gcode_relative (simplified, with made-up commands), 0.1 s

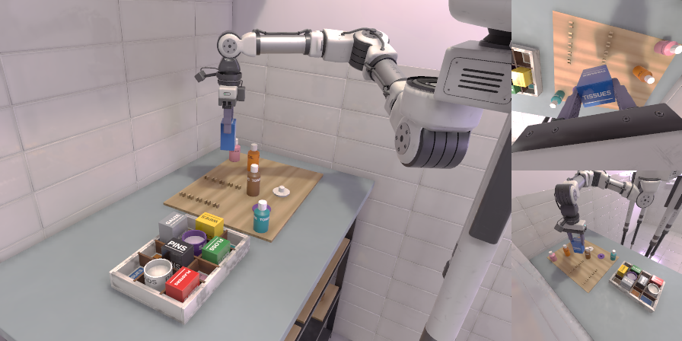R 774 -40 224, 0 -1 -100, 57 -82 0, 53. Base. Camera 140 711 562, 52 -74 -44, -80 -60 6

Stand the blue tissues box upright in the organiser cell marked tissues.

G91 G1 X-6.5 Y23.1 Z-0.2 A0.2 B0.0 C-1.3 S42.9
